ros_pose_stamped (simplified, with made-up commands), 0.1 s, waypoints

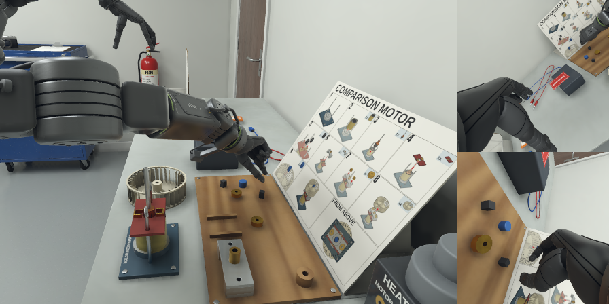R 687 83 921, 56 -26 -79, 42 91 0, 13, tips 13 21 104, 12 57 106, 5 37 62, -8 34 56, -18 33 50. L 383 421 1169, 0 0 -100, -100 0 0, 81, tips 13 10 103, 18 -89 104, 3 -90 105, -11 -90 102, -24 -88 86. Base. Camera 487 -562 1266, 16 90 -40, 99 -16 4
right_pose: {position: {x: 0.6867, y: 0.0834, z: 0.9212}, orientation: {x: 0.200, y: 0.924, z: -0.070, w: 0.318}}
right_gripper: {position: 0.0133}
right_thumb: {thumb_x: 0.0129, thumb_y: 0.0209, thumb_z: 0.1041}
right_index: {index_x: 0.0125, index_y: 0.0570, index_z: 0.1056}
right_middle: {middle_x: 0.0053, middle_y: 0.0366, middle_z: 0.0624}
right_ring: {ring_x: -0.0082, ring_y: 0.0336, ring_z: 0.0556}
right_little: {little_x: -0.0181, little_y: 0.0328, little_z: 0.0503}
left_pose: {position: {x: 0.3832, y: 0.4207, z: 1.1690}, orientation: {x: 0.707, y: -0.707, z: 0.000, w: 0.002}}
left_gripper: {position: 0.0806}
left_thumb: {thumb_x: 0.0126, thumb_y: 0.0104, thumb_z: 0.1033}
left_index: {index_x: 0.0177, index_y: -0.0891, index_z: 0.1042}
left_middle: {middle_x: 0.0033, middle_y: -0.0896, middle_z: 0.1052}
left_ring: {ring_x: -0.0106, ring_y: -0.0901, ring_z: 0.1021}
left_little: {little_x: -0.0237, little_y: -0.0879, little_z: 0.0857}
base: {forward: 0.0000, left: 0.0000, turn_left: 0.000}

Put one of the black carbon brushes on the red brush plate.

right_pose: {position: {x: 0.6863, y: 0.0833, z: 0.8931}, orientation: {x: 0.206, y: 0.924, z: -0.071, w: 0.313}}
right_thumb: {thumb_x: 0.0125, thumb_y: 0.0209, thumb_z: 0.1046}
right_index: {index_x: 0.0123, index_y: 0.0574, index_z: 0.1056}
right_middle: {middle_x: 0.0053, middle_y: 0.0365, middle_z: 0.0619}
right_ring: {ring_x: -0.0086, ring_y: 0.0336, ring_z: 0.0554}
right_little: {little_x: -0.0181, little_y: 0.0328, little_z: 0.0494}
left_pose: {position: {x: 0.3838, y: 0.4208, z: 1.1689}, orientation: {x: 0.707, y: -0.707, z: 0.000, w: 0.001}}
base: {forward: -0.0002, left: 0.0004, turn_left: 0.000}
